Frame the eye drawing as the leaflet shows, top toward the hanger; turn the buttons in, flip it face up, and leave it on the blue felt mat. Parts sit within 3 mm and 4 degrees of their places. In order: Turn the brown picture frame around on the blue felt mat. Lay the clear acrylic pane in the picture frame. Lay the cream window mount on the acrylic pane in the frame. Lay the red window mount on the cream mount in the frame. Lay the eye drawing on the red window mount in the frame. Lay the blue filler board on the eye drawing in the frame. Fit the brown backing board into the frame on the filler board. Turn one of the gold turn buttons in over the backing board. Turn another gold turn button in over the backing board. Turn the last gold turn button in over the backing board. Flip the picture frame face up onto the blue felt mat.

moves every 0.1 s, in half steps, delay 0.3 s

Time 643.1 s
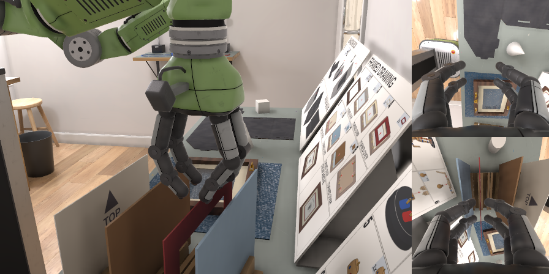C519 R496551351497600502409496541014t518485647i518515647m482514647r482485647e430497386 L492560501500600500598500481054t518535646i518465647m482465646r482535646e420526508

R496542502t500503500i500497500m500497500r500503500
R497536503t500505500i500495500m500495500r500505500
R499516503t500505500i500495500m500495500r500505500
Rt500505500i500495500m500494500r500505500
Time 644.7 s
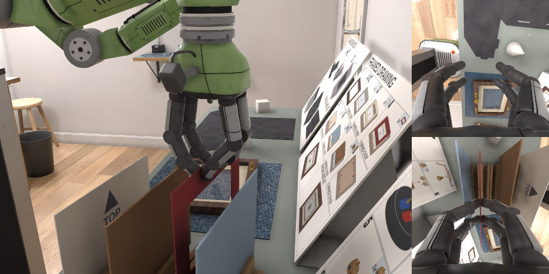C519 R499548359497600501409497541000t519495645i518506645m482505646r482495645e431495390 L492560501500600500598500481054t518535646i518465647m482465646r482535646e420526508

R543492610501500497500
R525498603498496490500
R501508593497492482500
R471518580496488471500
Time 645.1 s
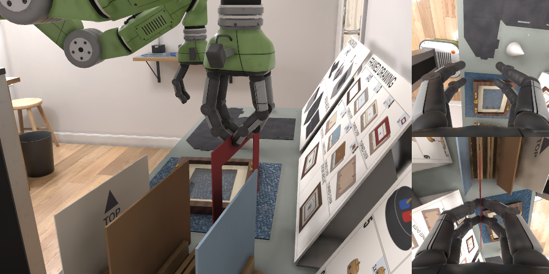C519 R510547383497600501409496541000t519495645i518506645m482505646r482495645e437494400 L492561502500600500598500481054t518535646i518465647m482465646r482535646e420526508

R449524568495484463500e393598535
R434530563493480459500e371602530
R428532561491480458500
R428532561492480456500
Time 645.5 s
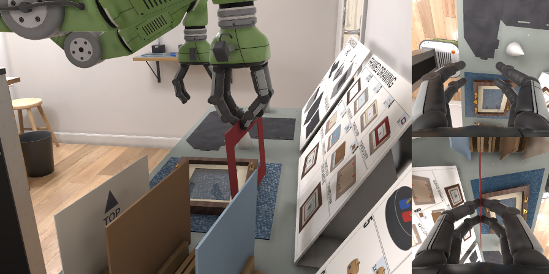C519 R512548404509600498407509536000t519495645i518506645m482505646r482495645e431502410 L492561502500600500598500481054t518535646i518465647m482465646r482535646e420526508

R431534562492478456500
R431536562492478456500
R431534562492480456500
R428534561492480456500
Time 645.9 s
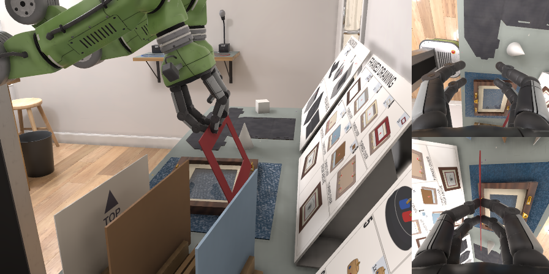C519 R500554416536593496410536523000t519496645i518506645m482505646r482495645e401522415 L492560502500600500598500481054t518535646i518465647m482465646r482535646e420526508

R432534560493480457500
R456522539496486471500
R482510514499492487500
hold
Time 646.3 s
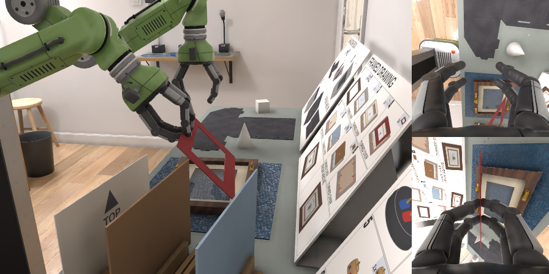C519 R485561431568574498426568504000t519496645i518506645m482505646r482495645e370531412 L492561502500600500598500481054t518535646i518465647m482465646r482535646e420526508

R500502500
hold
hold
R504514498499500503500
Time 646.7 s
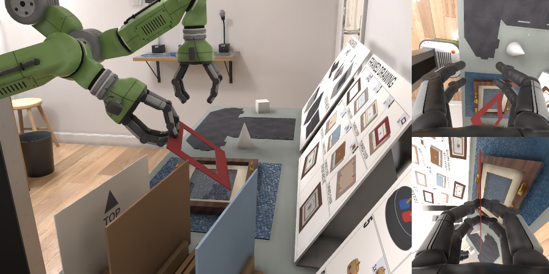C519 R480564436576564502436576498000t519496645i518506645m482505646r482495645e360531407 L492560502500600500598500481054t518535646i518465647m482465646r482535646e420526508

R510530498498500505500
R513530499
R513524499
R517516508500512500500
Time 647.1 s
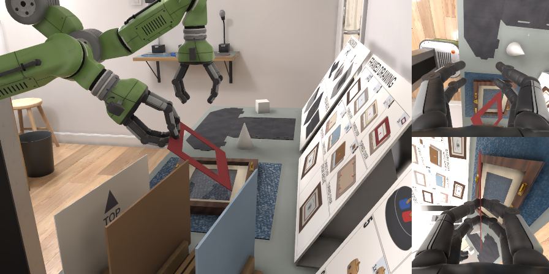C519 R480564436576565502435576498000t519496645i518506645m482505646r482495645e361532408 L492561502500600500598500481054t518535646i518465647m482465646r482535646e420526508

R523510518500522500500t500521487i500468478m500467478r500531479
R525502522500526500500t500508496i500488494m500488494r500512494
R524498520500524500500t500499500i500500501m500501500r500500501
R523492512501516506500t500499500i500501500r500499500
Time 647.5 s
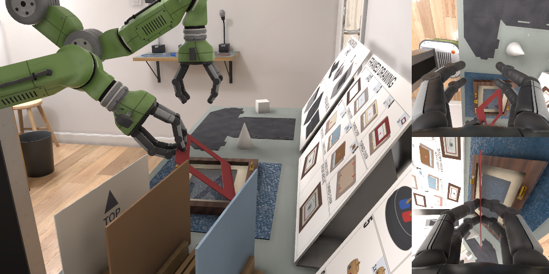C519 R484571436575566499434575500000t519496645i518506645m482505646r482495645e365533409 L492561502500600500598500481054t518535646i518465647m482465646r482535646e420526508

R519486505501508513500t500499500i500501500m500501500r500499500
R523478497502504521500t500498499i500501499m500501499r500498499
R524474494505500526500t500494500i500505500m500506500r500495500
R508476499505500515500t500490500i500509500m500510500r500490500
